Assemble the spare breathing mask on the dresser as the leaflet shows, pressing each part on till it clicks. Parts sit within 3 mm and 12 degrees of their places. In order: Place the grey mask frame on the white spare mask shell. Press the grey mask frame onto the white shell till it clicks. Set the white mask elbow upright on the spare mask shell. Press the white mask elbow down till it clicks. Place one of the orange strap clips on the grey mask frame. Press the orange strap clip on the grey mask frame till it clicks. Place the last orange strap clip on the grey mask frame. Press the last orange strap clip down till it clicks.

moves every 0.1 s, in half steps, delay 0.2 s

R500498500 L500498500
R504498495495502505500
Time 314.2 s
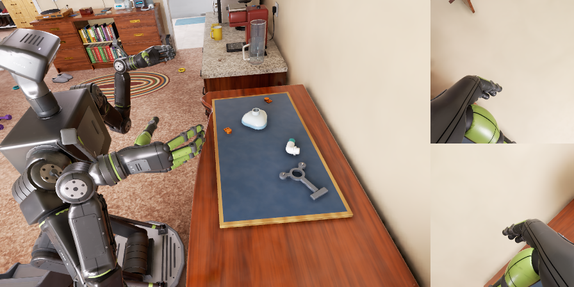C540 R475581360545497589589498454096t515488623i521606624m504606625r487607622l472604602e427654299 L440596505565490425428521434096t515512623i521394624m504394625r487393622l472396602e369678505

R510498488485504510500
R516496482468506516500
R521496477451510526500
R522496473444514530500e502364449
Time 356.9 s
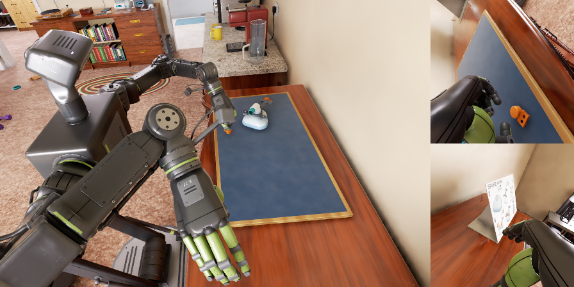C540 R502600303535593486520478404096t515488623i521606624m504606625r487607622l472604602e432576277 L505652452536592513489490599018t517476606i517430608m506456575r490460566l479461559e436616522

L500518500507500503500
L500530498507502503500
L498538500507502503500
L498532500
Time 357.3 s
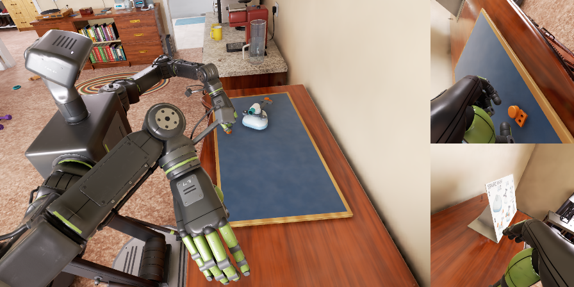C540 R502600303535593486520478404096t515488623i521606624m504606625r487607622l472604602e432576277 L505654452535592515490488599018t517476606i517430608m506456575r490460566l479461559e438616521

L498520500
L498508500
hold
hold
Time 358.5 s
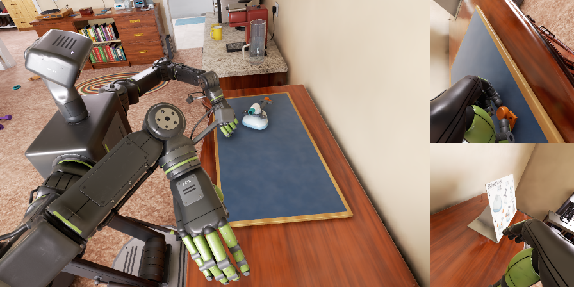C540 R502600303535593486520478404096t515488623i521606624m504606625r487607622l472604602e432576277 L506661451537592513490490599010t518471606i518436608m506456575r490460566l479461559e436619522

Lt500498499i500503498m500500498r500500498l500500499
Lt500496498i501506497m500500497r500500497l500500497
Lt501495498i501506497m500500497
Li501506498m500500497r500500497
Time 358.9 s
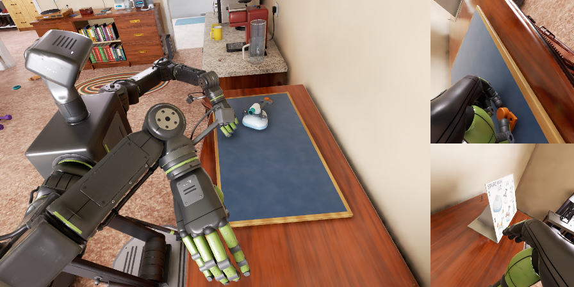C540 R502600303535593486520478404096t515488623i521606624m504606625r487607622l472604602e432576277 L506661451536592513490490599009t517471606i518437608m506457574r490460566l479461559e436619522

Lt501498499i501504499m500500497r500500497l501499498
L498498500m500500497l500499498
L498496500t500498499m500500497r500500497l500499498
L498488500t500497499i500505498m500500497l500499498
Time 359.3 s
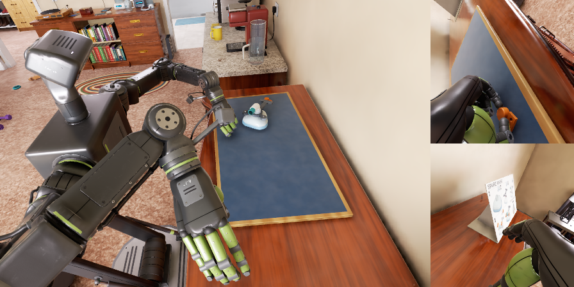C540 R502600303535593486520478404096t515488623i521606624m504606625r487607622l472604602e432576277 L506661451537592513490490599008t517470606i518438608m506456570r491460562l479461556e436619522

L500472500500498500500t500499499i500504498r499499498
L502444500498492502500
L504418501495486503500
L510400502493478505500r500499500l500500501e515462495
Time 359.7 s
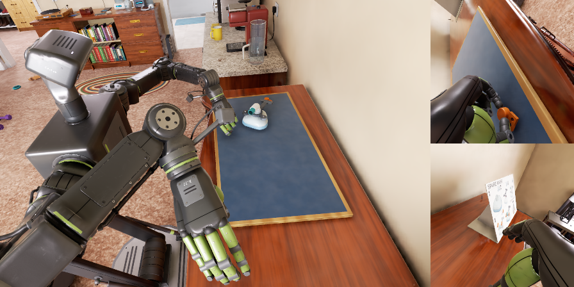C540 R502600303535593486520478404096t515488623i521606624m504606625r487607622l472604602e432576277 L506659451536592513490490599008t518470607i518438608m506456567r490459559l479459553e436619522

L516392503493470507500
L524392504492458509500
L531400506490448510500
L538410505490440510500
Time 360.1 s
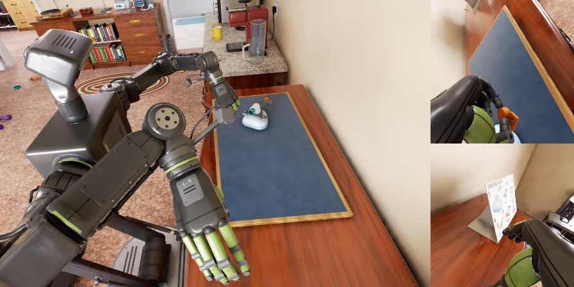C540 R502600303535593486519478404096t515488623i521606624m504606625r487607622l472604602e432575276 L508639452531594514475494597008t518470607i518438608m506456566r490458559l478459554e440611521

L542422506492434511500
L544440506496430511500
L544456506498430510500t499497498l500500499e538452458
L544470506500430508500i501505498m500499499r500500499
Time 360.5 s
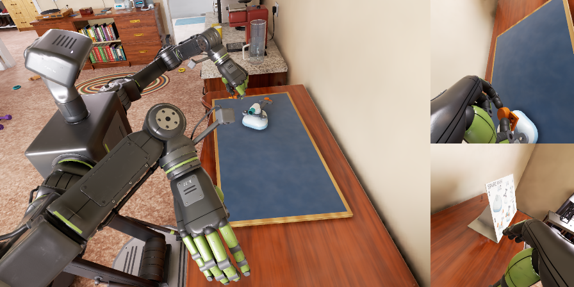C540 R502600303535593486519478404096t515488623i521606624m504606625r487607622l472604602e432576276 L515622453518597517442497581008t518470607i518438608m506456566r490458559l478459554e448603515

L543480508504430509500t499496498m500499498r500499498l500500498
L545496508508430510500t500495497i501506497r500499498
L545510508511430508500i501507497m500499498r500499498l500499498
L546526506515430507500
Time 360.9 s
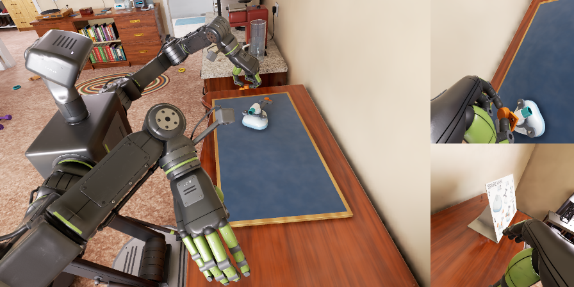C540 R502600303535593486519478404096t515488623i521606624m504606625r487607622l472604602e432576276 L524613455500598521409491541008t518470607i518438608m506456566r490458559l478459553e456594505

L544542506517432505500
L539562507519436506500m500500499e544506429
L535582509520442504500e541518432
L525592507518454503500e535532443
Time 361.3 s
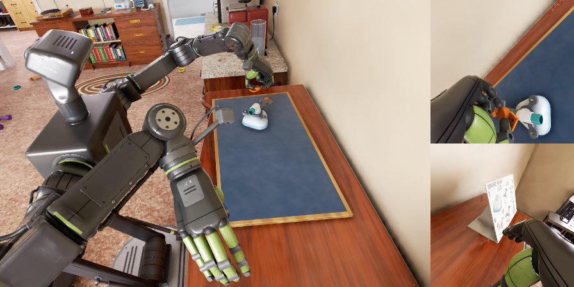C540 R502600303535593486519478404096t515488623i521606624m504606625r487607622l472604602e432576276 L535618457480595525403484483009t518470607i518438608m506455564r490457556l478458551e466590490

L515594505514466503500e528542456
L507572503508480500500i501506497r500499499
L504548503504490499500t500498498i501504498
L500522502m500501502r500500501l501501501
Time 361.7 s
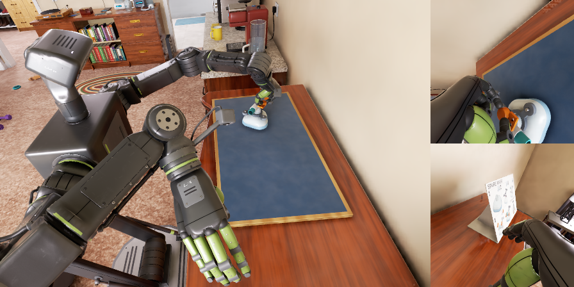C540 R502601303535593486520478404096t515488623i521606624m504606625r487607622l472604602e432576276 L540634458468591527414485451008t518470607i518438608m506455563r490457556l478458551e474596478

Lt499499499m500501503r500501502l501501502
Li500504499r500502503
Lm500500502
hold
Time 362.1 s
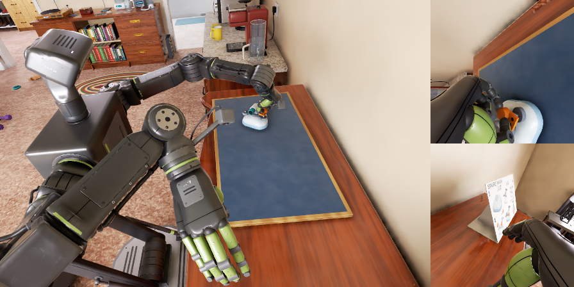C540 R502600303535593486520478404096t515488623i521606624m504606625r487607622l472604602e431576276 L541643458467590528418487444008t518470607i518438608m506456564r490457557l478459552e475599477

hold
L497498504
hold
L497498504
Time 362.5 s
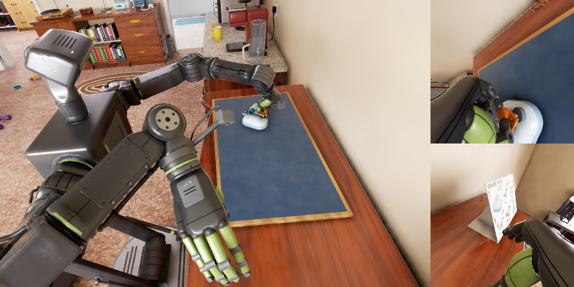C540 R502601303535593486520478404096t515488623i521606624m504606625r487607622l472604602e432576276 L541643458467590528418487444008t517470607i518438608m506456566r490459559l478459553e475599477

hold
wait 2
L494502489492498499500
L492508476486496497500
L493510484
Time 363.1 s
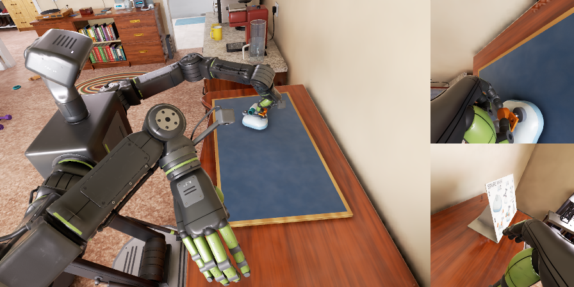C540 R502601303535593486520478404096t515488623i521606624m504606625r487607622l472604602e432576276 L541643458467590527418487444008t517470607i518438608m506456566r490459559l478459553e475599477

L496508501496500499500
L496504509
L496504509
L497504507
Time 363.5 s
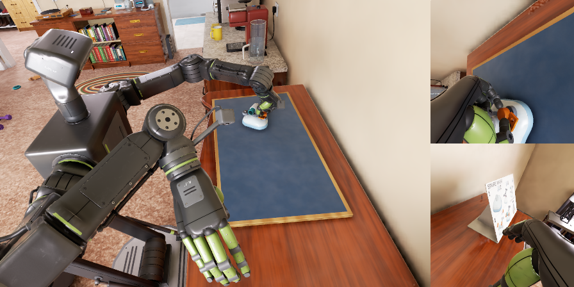C540 R502601303535593486520478404096t515488623i521606624m504606625r487607622l472604602e432576276 L541645455467592522419484444008t517470607i518438608m506456566r490459559l478459553e475601478

L497504504
L498504502
hold
L498500502
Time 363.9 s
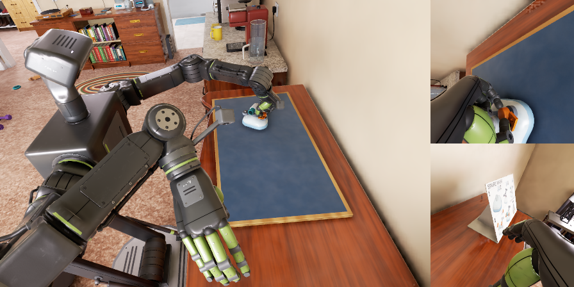C540 R502600303535593486520478404096t515488623i521606624m504606625r487607622l472604602e432575276 L540646456467592521419484444008t517470607i518438608m506456566r490459559l478459553e475602479

hold
hold
L497498504500498500500t500499499i500502499
Lt499500500i500501500
L498498502500498500500t500502500i500498500
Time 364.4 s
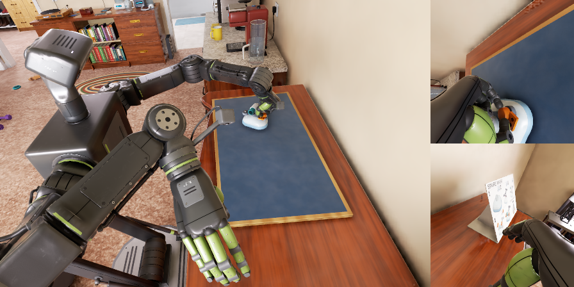C540 R502601303535593486520478404096t515488623i521606624m504606625r487607622l472604602e432576276 L540647456467592522419484444008t517470607i518438608m506456566r490459559l478459553e475602479

L498496502t500505501i500495500
L497488504t499511499i498488499m500500502r500500502l500500501
L497478504497500495500t499508499m500501505r500502503l500501504
L502476511488500475500i499493499m500500505r500502503
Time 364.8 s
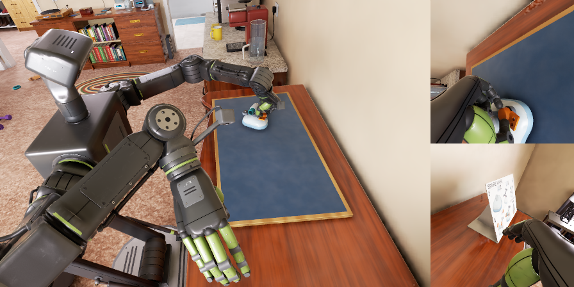C540 R502601303535593486520478404096t515488623i521606624m504606625r487607622l472604602e432576276 L540647456467592521419484443011t517472607i518436608m506456566r490459559l478459553e475602478

L509480518479500458500i500498500m500500505r500502503l500500503
L514492525474500452500m500500503r500500502l500500502e458512582
L516504525476502457500r500500502
L511508516484500475500m500500501r500500502
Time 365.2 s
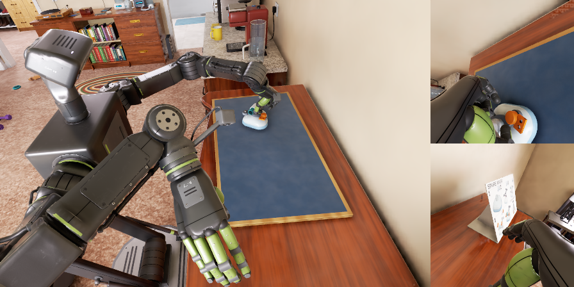C540 R502601303535593486520478404096t515488623i521606624m504606625r487607622l472604602e432576276 L542643457478596516418491444024t516480606i516426607m506456571r490460562l478460556e471602487

L503502505494500491500m500500501r500500502l500500501
Lr500499502l501501502
hold
hold
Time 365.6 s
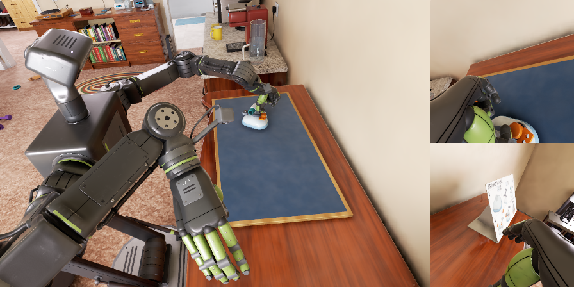C540 R502600304535593486520478404096t515488623i521606624m504606625r487607622l472604602e432576276 L545644460502600502417503444024t516480606i517426608m506456573r490461564l478460558e466604497

hold
L498504500
L498512498
L498518498
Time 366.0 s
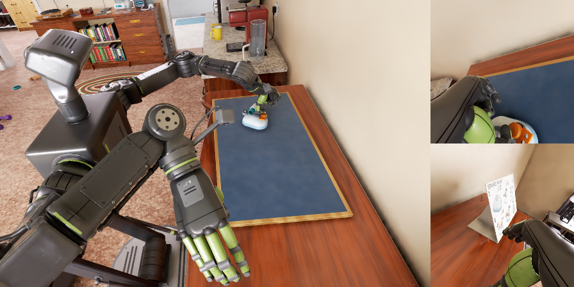C540 R502600303535593486520478404096t515488623i521606624m504606625r487607622l472604602e432576276 L545644460503600502417504445024t516480606i517426608m506456574r490460566l479461560e466604497

L496520499
L494522501
L496528501t501501501
L495534503
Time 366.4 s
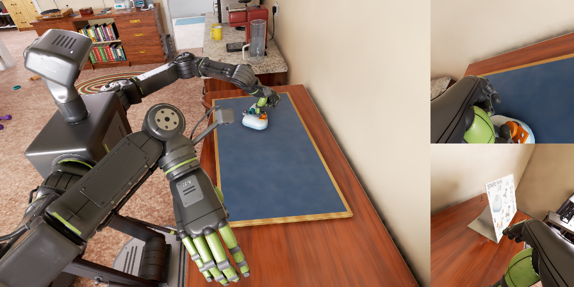C540 R502600303535593486519478404096t515488623i521606624m504606625r487607622l472604602e432576276 L545647459503600502417504445023t515479605i517426608m506456574r490460566l479461560e466606497

L497540504t502503503
hold
Lt502505504
Lt503506505
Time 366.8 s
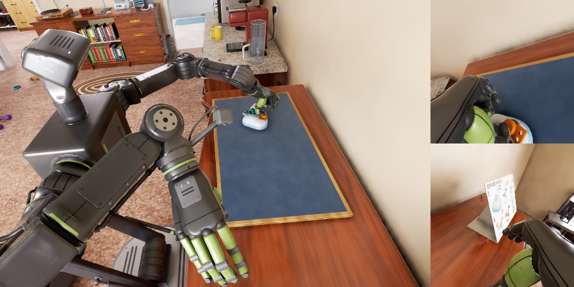C540 R501600303535593486519478404096t515488623i521606624m504606625r487607622l472604602e432575276 L545647459504600501417504445020t515476604i517426608m506456574r490460566l479461560e466607497

Lt503507505
Lt502503504i500501500
L497530506t501500502i500503499m500500499r500500499l500500499
L497518506502498500500t501497501i500505498m500500497r500500497l500500497
L498494510500494498500t501496501i501506498
L499466518499486494500t501496501i501505499m500500497r500500497l501500497
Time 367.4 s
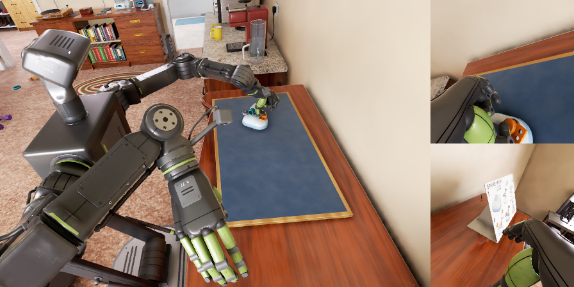C540 R501600303535593486519478404096t515488623i521606624m504606625r487607622l472604602e432575277 L545647459503600501417503445019t516476604i517427608m506456574r490460566l479461560e466607497

L497446540498468487500t501496500m500500497r500500497l501499497e495474503
L491442561499450486500t500504502i499498502m500500503r500500502l500500502e493472505
L489460581495438483500r500500502e492486509
L491480590493432480500l500500504e492498511
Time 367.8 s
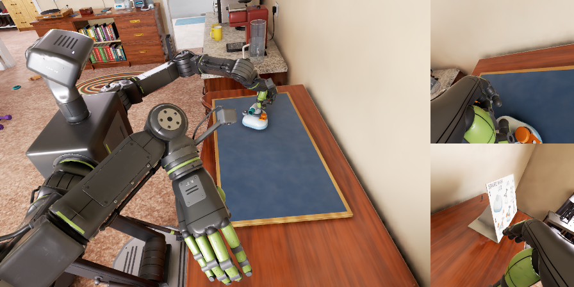C540 R503601303535593486520478404096t515488623i521606624m504606625r487607622l472604602e432576277 L545640465507600500428506431011t517471605i518434606m506456570r491460562l479460556e465604497

L492502596492430480500t500502500r499500502l500500502
L494514597488432479500i500499500
L494526597486432479500
L491536594483432481500
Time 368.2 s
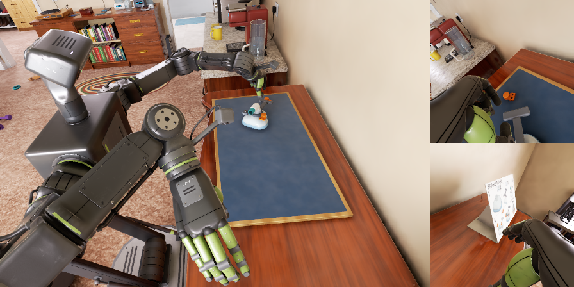C540 R502600303535593486520478404096t515488623i521606624m504606625r487607622l472604602e432576276 L544637484521598502471508405018t517476607i517431608m506456574r490460565l479461560e463603500

L492548586483436481500
L492558574483444483500e492526509
L494554552488460488500
L496540530493476493500
